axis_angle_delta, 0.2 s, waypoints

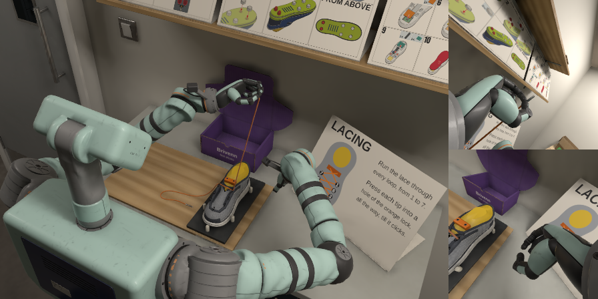R 549 -158 164, -20 34 -92, 98 1 -21, 3, tips 14 28 90, 15 51 92, 5 37 62. L 476 -119 527, -13 -99 8, -97 12 -21, 0, tips 15 -33 90, 16 -44 92, 6 -38 53. Base. Camera -366 -492 1150, 66 37 -65, 49 -87 0

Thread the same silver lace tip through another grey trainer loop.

right position: 0.0 0.0 0.0; thumb: 0.0 0.0 0.0; index: 0.0 0.0 0.0; middle: 0.0 0.0 0.0
left position: -0.4 -1.3 4.9; rotation: -1.00 0.00 0.00 1.1; thumb: 0.1 -1.0 -0.5; index: 0.2 1.0 -0.7; middle: 0.0 0.0 0.0
base: 0.0 0.0 0.0
